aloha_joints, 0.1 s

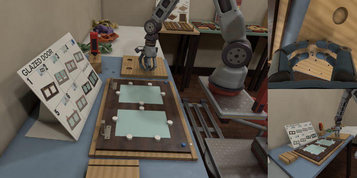R joints 24 25 128 7 25 33, 697 -167 850, 6 3 -100, 45 -89 0, 18, tips 18 -17 130, 18 17 130, -18 17 130, -18 -17 131. Torso joints 367. Base. Camera 800 875 1356, -3 -85 -53, -100 0 5
[0.425, 0.431, 2.229, 0.120, 0.444, 0.568, 0.14, 0.018, -0.017, 0.130, 0.018, 0.017, 0.130, -0.018, 0.017, 0.130, -0.018, -0.017, 0.131, 0.367, 0.000, 0.000, 0.000]

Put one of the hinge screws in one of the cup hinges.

[0.424, 0.453, 2.233, 0.127, 0.416, 0.561, 0.15, 0.018, -0.017, 0.130, 0.018, 0.017, 0.130, -0.018, 0.017, 0.130, -0.018, -0.017, 0.131, 0.367, 0.000, 0.000, 0.000]
